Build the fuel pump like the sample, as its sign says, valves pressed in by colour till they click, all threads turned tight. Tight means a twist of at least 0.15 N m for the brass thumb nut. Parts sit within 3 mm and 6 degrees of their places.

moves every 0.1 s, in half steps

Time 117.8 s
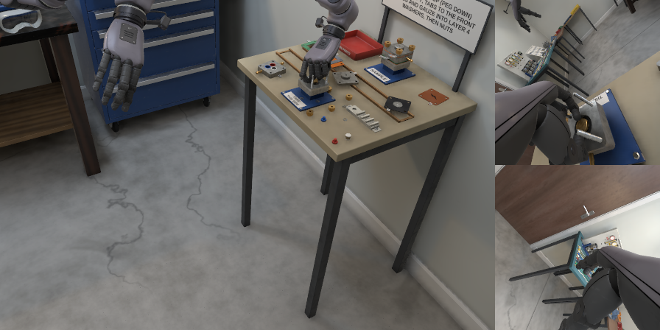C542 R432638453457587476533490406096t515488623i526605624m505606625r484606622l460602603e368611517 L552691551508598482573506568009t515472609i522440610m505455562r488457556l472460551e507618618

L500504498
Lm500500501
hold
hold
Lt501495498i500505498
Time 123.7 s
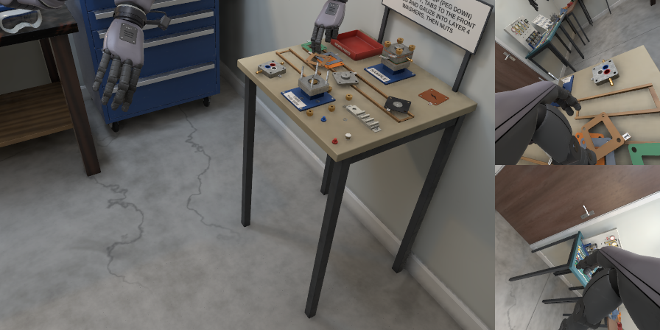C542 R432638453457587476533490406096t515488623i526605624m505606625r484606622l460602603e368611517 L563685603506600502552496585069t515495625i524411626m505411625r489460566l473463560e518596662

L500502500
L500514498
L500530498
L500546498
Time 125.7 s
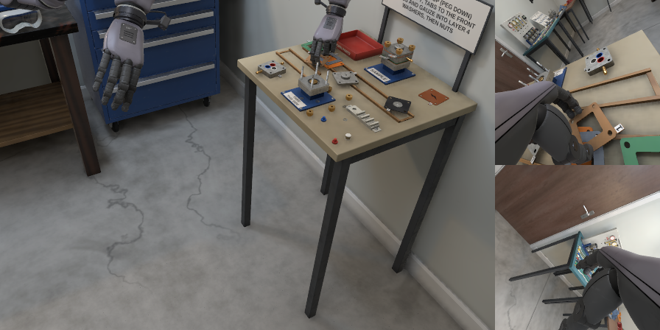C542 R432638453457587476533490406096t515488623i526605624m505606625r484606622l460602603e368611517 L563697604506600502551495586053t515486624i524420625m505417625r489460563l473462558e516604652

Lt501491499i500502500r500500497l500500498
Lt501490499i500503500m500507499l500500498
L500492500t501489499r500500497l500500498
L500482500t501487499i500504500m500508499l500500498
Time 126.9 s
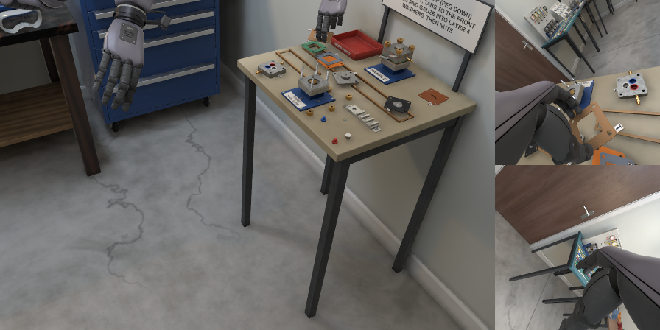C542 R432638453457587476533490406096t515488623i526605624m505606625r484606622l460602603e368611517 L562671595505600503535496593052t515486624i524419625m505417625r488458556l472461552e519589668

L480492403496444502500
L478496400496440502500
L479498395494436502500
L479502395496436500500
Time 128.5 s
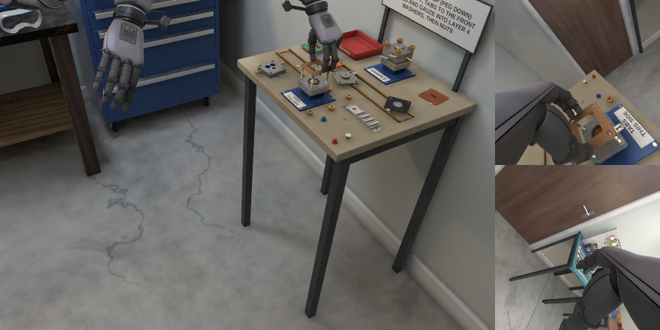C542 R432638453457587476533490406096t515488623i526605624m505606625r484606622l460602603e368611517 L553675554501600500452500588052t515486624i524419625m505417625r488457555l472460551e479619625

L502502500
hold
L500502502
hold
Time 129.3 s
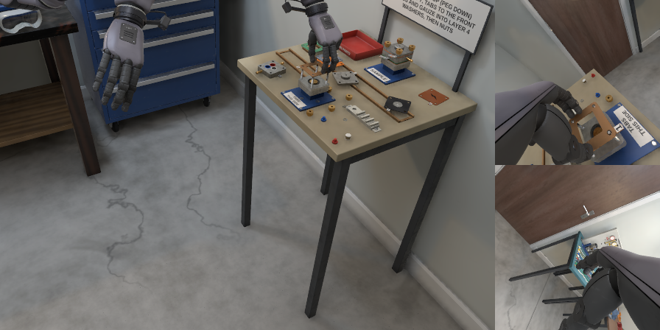C542 R432638453457587476533490406096t515488623i526605624m505606625r484606622l460602603e368611517 L553676555501600501452500588052t515486624i524419625m505417625r488457555l472460551e479619625

L502502498
hold
L502500500
hold
hold
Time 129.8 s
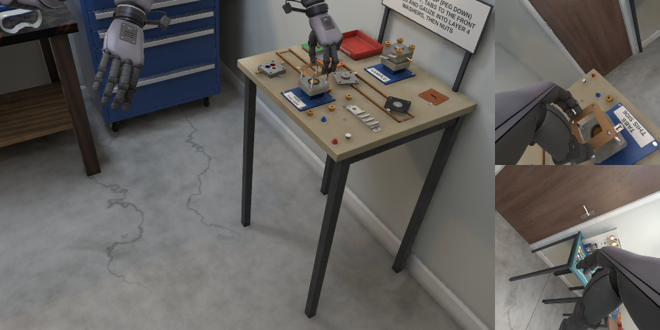C542 R432638453457587476533490406096t515488623i526605624m505606625r484606622l460602603e368611517 L554677554501600501452500588052t515486624i524420625m505417625r488457555l472460551e479619625

L500512500
L500528502
L498538500
L498540500
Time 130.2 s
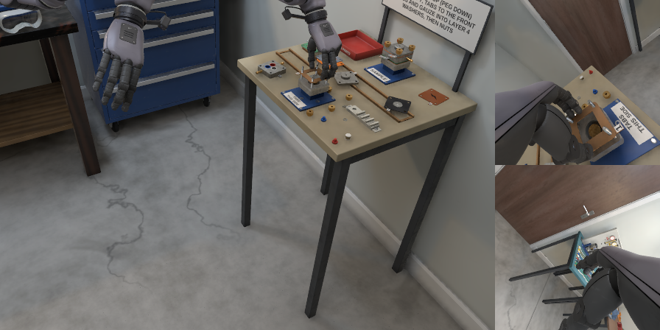C542 R432638453457587476533490406096t515488623i526605624m505606625r484606622l460602603e368611517 L554683554501600501452500588052t515486624i524420625m505417625r488457555l472460551e480620624

L500534500
L500522502
L500510500
L500504500
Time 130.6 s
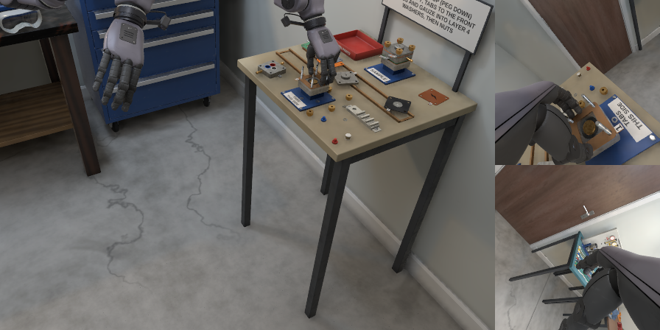C542 R432638453457587476533490406096t515488623i526605624m505606625r484606622l460602603e368611517 L553687554501600501452500588052t515486624i524420625m505417625r488457555l472460551e480620623

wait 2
Li500505500
Lt501490499i500502500m500506499r500501503l500501502
Lt501500500i500497500m500500499r500501505l500501504
Lt500507500i501494500m500496500r500503507l501503506
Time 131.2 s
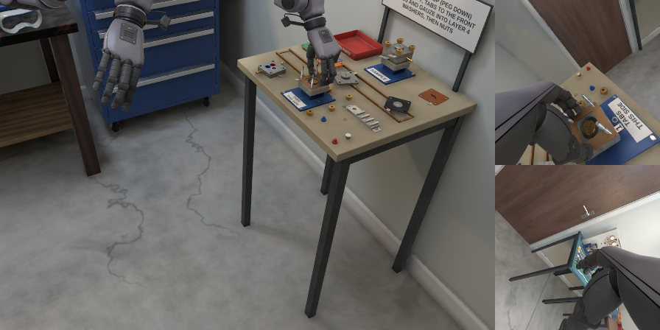C542 R432638453457587476533490406096t515488623i526605624m505606625r484606622l460602603e368611517 L554687555501600501452500588053t515485624i524419625m505417625r488458558l472461553e480620623

Lt500509500i501493500m500495500r500502507l501502506
Lr500501505l500501505
Lt500504500i500498500m500498500r500500504
Lt500501500
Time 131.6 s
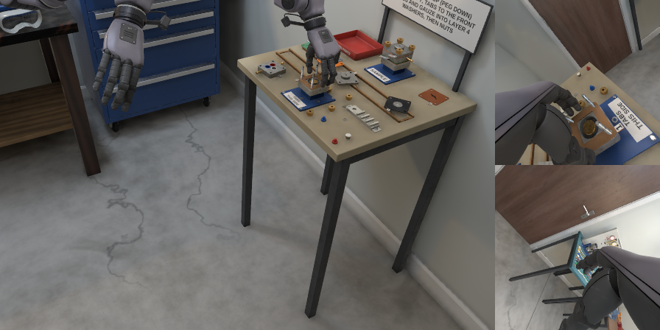C542 R432638453457587476533490406096t515488623i526605624m505606625r484606622l460602603e368611517 L554687555501600501452500588067t515494624i524412625m505412625r489460566l473462559e480620623

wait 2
L500498500
L500490500
L500478500
L500460500
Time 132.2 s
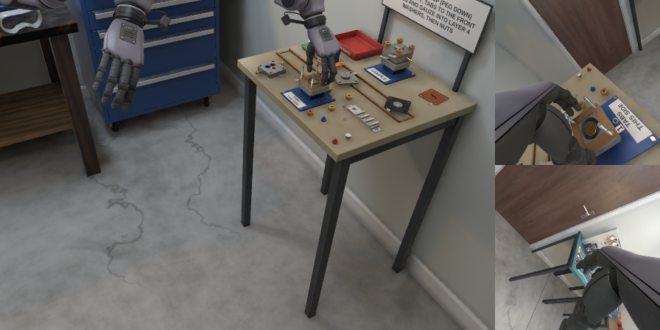C542 R432638453457587476533490406096t515488623i526605624m505606625r484606622l460602603e368611517 L554685554501600500452500588067t515494624i524412625m505412625r489460566l473462559e480620623

L500446500
L500452500
L500464500
L500482500
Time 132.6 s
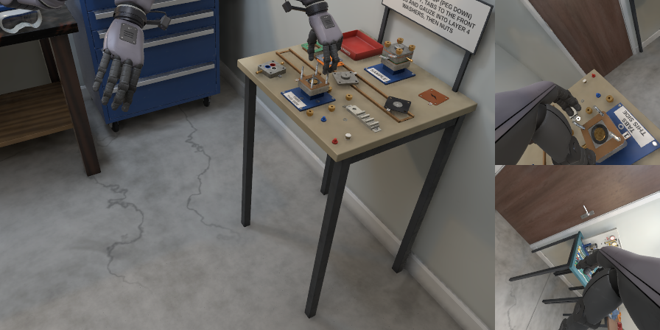C542 R432638453457587476533490406096t515488623i526605624m505606625r484606622l460602603e368611517 L554676555502600501452500588067t515494624i524412625m505412625r489460566l473462559e479619625

L500494500
hold
hold
L514496497500496500500t500501500i500499500m500499500
L530492494500492500500
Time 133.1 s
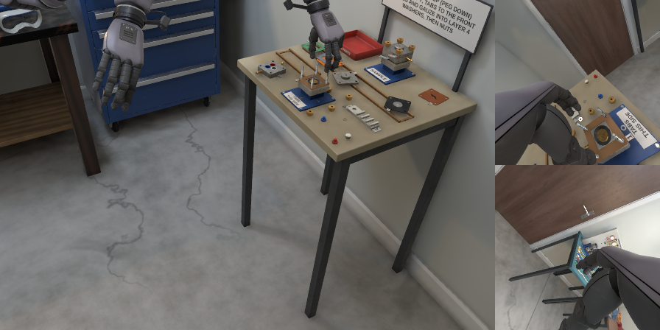C542 R432638453457587476533490406096t515488623i526605624m505606625r484606622l460602603e368611517 L555674554501600501450500587068t515494624i524412625m505412625r489460566l473462559e480619625

L557486487500484500500
L581480483500476500500
L599480480498470500500
L604484477498468500500
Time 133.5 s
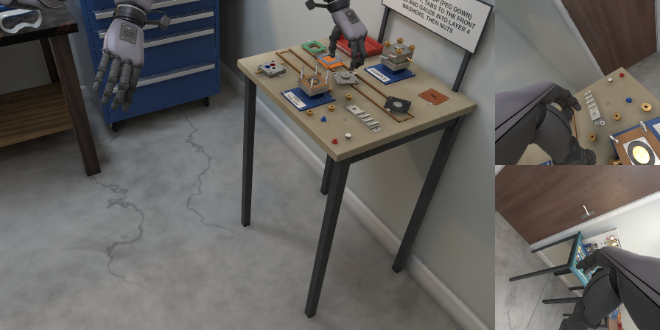C542 R432638453457587476533490406096t515488623i526605624m505606625r484606622l460602603e368611517 L570671551501600500438500578068t515495624i524412625m505411625r489460566l473462559e492620620

L609490479498468498500
L610494477500468498500
L608498477500468498500
L608500477498468498500
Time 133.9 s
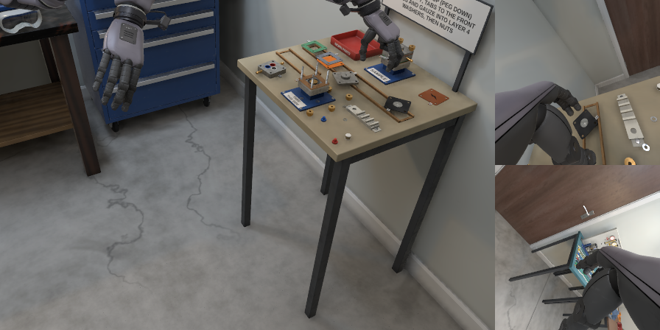C542 R432638453457587476533490406096t515488623i526605624m505606625r484606622l460602603e368611517 L593669547501600499421501562068t515495624i524412625m505411625r489460566l473462559e508618609

L605500479498470498500
L593500480500472498500
L569500484500478498500
L541500491500486498500
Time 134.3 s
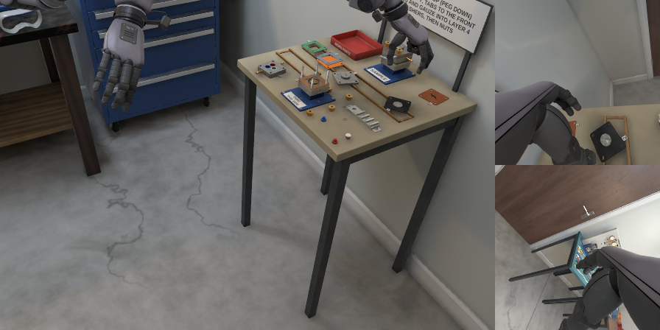C542 R432638453457587476533490406096t515488623i526605624m505606625r484606622l460602603e368611517 L613669543501600498411502545069t515495624i524412625m505411625r489460566l473462559e522613598

L518502497
hold
hold
hold
hold
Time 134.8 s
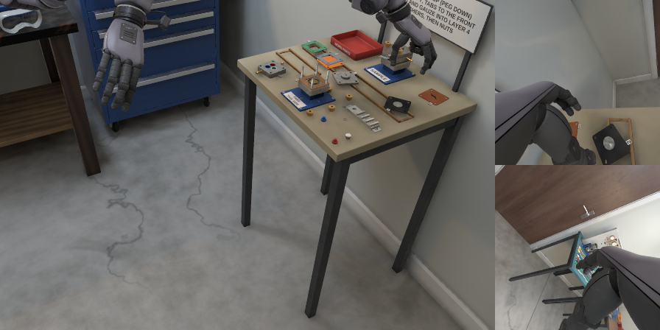C542 R432638453457587476533490406096t515488623i526605624m505606625r484606622l460602603e368611517 L615669542502600498410502543069t515495624i524412625m505411625r489460566l473462559e523611596

L500500500
R500504500 L500504500
R500518500e500518500 L500518500e500518500
R500534500e500536500 L500534500e500536500
R500548502e500546502 L500548500e500546500
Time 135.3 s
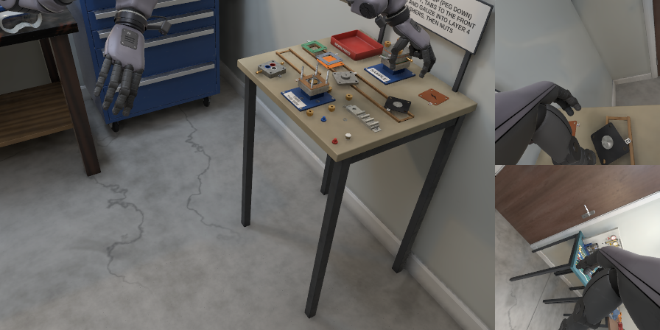C542 R432642453457587476533490406096t515488623i526605624m505606625r484606622l460602603e368614517 L615673542502600499410502543069t515495624i524412625m505411625r489460566l473462559e523615596

R500550500e500546506 L500552500e500544498
R500552500e500544504 L500550500e500542498
R500542500e500542498 L500540500e500542500
R500526500e497536492 L500526500e500540504
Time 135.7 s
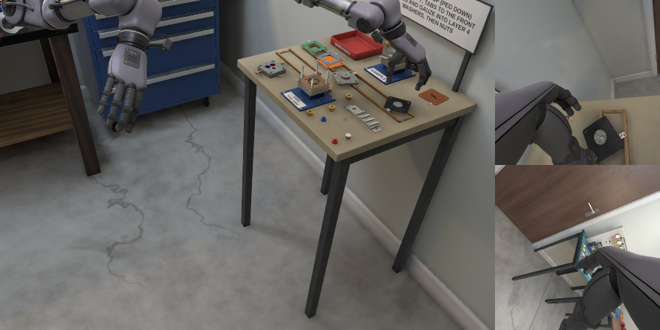C542 R432653453456587476533490406096t515488623i526605624m505606625r484606622l460602603e369624518 L615683542502600498410502543069t515495624i524412625m505411625r489460566l473462559e523624595

hold
hold
hold
hold
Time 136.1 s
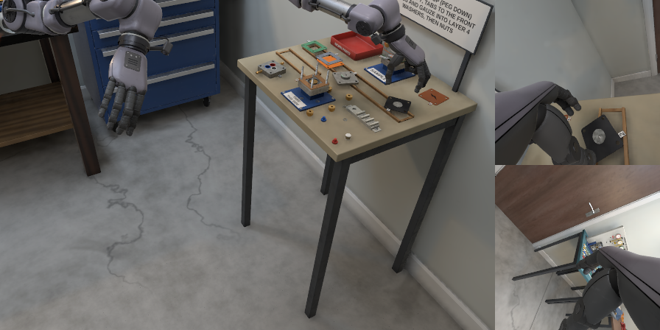C542 R432654453457587476533490406096t515488623i526605624m505606625r484606622l460602603e368626517 L615684542502600499410502543069t515495624i524412625m505411625r489460566l473462559e523627596

hold
L500508496
L499514492
L500510494500502500500
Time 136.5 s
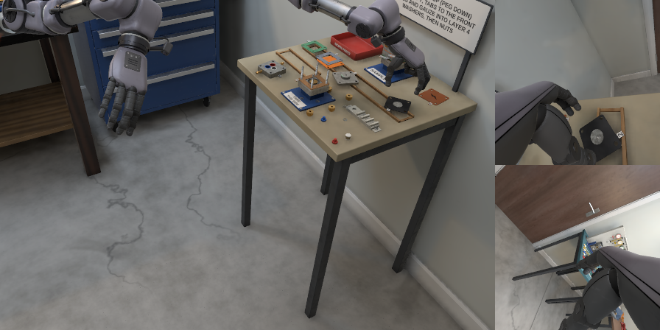C542 R432654453457587476533490406096t515488623i526605624m505606625r484606622l460602603e368626517 L615686541502600498410502543069t515495624i524412625m505411625r489460566l473462559e524626595

L500504498
hold
hold
L500514500
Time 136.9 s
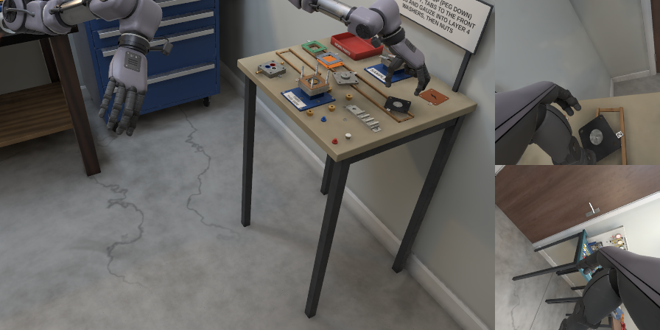C542 R432654453457587476533490406096t515488623i526605624m505606625r484606622l460602603e368626517 L615686541502600498410502543069t515495624i524412625m505411625r489460566l473462559e524626595

L500530500
L500546500
L500552500
L500544500
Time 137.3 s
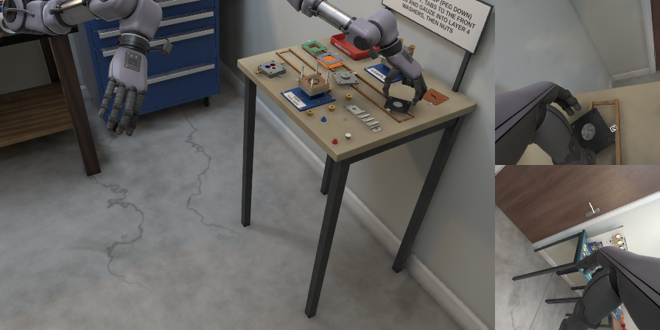C542 R432654453457587476533490406096t515488623i526605624m505606625r484606622l460602603e368626517 L615696541501600499410502543069t515495624i524412625m505411625r489460566l473462559e525625592

L500526500
L500510500
hold
hold
hold
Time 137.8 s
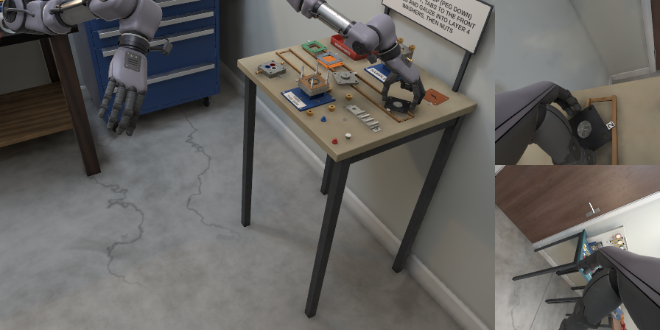C542 R432654453457587476533490406096t515488623i526605624m505606625r484606622l460602603e368626517 L615698541502600498410502543068t515495624i524412625m505411625r489460566l473462559e525625590

Lt500498500i500502500m500502500
Lt500495500i500505500m500505500
Lt500491500i499508500m500509500
L502500500t500489500i499510500m500510500
Lt500497500i500501500m500501500
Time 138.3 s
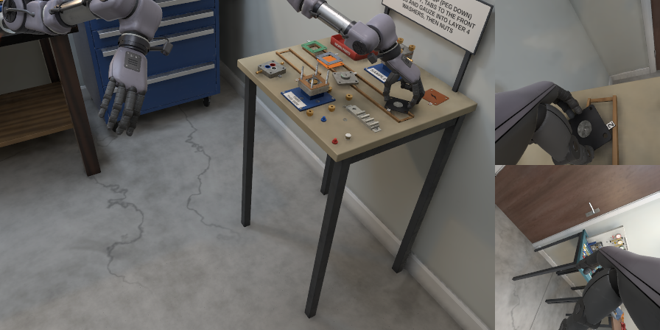C542 R432654453457587476533490406096t515488623i526605624m505606625r484606622l460602603e368626517 L615698541502600498410502543056t515489624i524419625m505417626r489460566l473462559e525624590

L500502502t501494500i500501500m500502499r500500498l500500498
Lt501494500r500500497
Lt501490499i500506500m500507499l500500497
Lt501489498r500500497
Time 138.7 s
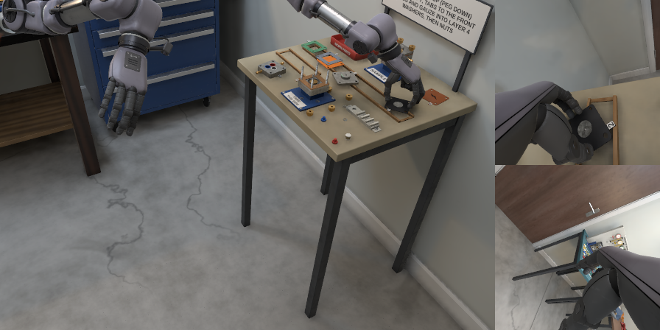C542 R432654453457587476533490406096t515488623i526605624m505606625r484606622l460602603e368626517 L615698541502600499410502544053t515486624i523420626m505417625r489460564l473462557e526624590

Lt501488498i500506499m500508499r500500497l500500498
Lt501487498i500507499m500509498l500500498
L500500500t501485498r500500497l500500498
L498494500t501484498i499508499m500510498r500499498l500499498
L498482500t501483498r500499498l500499498
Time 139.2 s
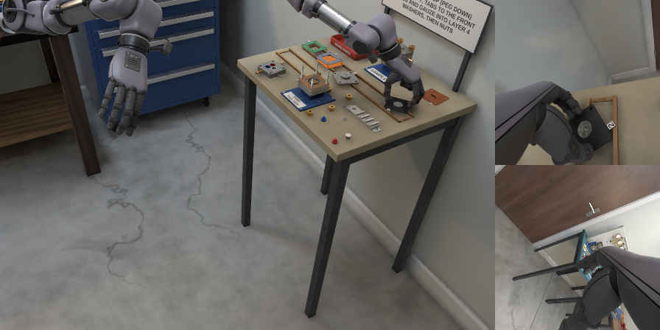C542 R432654453457587476533490406096t515488623i526605624m505606625r484606622l460602603e368626517 L615698541502600499410502543053t515486624i523420625m505418625r489460560l473462554e525625591

L498462500t501482497i499509499m500511498r500499498
L496444500500502500500t502480497r500499498l500499498
L488422503500504502500
L478408504500506502500
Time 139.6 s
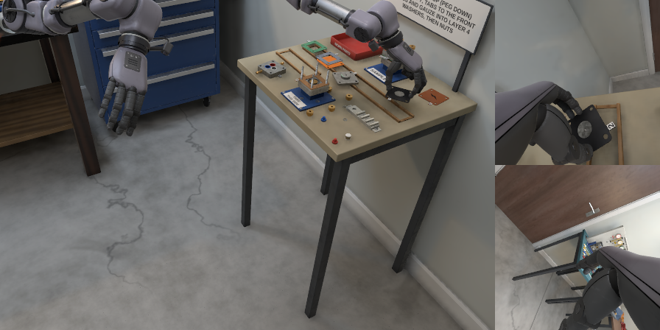C542 R432654453457587476533490406096t515488623i526605624m505606625r484606622l460602603e368626517 L614686542501600499410502545052t514486624i523420625m505418625r488458557l472461552e523627596

L466414507500510500500i499509499r500499498l500499499
L452426508500514500500
L433450514500520500500
L417472517500524502500
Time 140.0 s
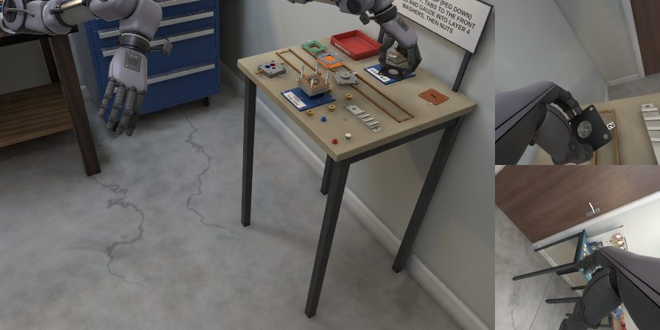C542 R432654453457587476533490406096t515488623i526605624m505606625r484606622l460602603e368626517 L604671544502600499415503553052t514486624i523421625m505418625r488457556l472460551e517631604

L403490518500528502500
L395496519500530502500
L393502521500530500500
L393502521500530500500
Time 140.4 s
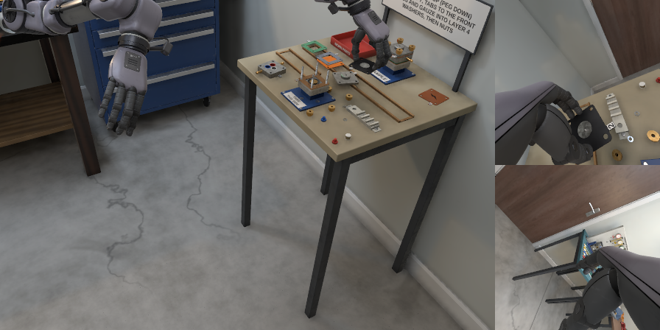C542 R432654453456587476533490406096t515488623i526605624m505606625r484606622l460602603e368626517 L583669548502600499428502569052t514486624i523421625m505418625r488457555l472460551e503635615

L391502521500532502500
L397504519500530502500
L403512518500528502500
L417520515500524502500
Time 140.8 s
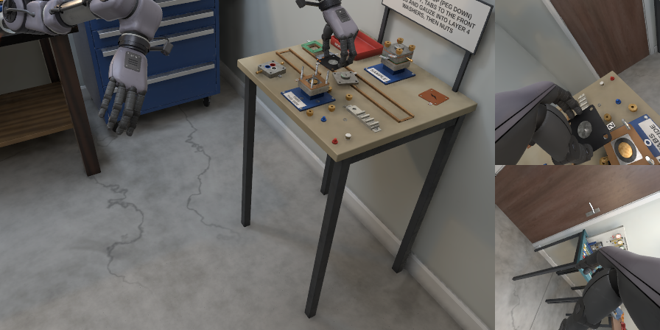C542 R432654453456587476533490406096t515488623i526605624m505606625r484606622l460602603e368626517 L561670552502600499444502583052t514486624i523421625m505418625r488457555l472460551e486635623

L443522511500518502500
L466518505500510502500
L486512503
hold
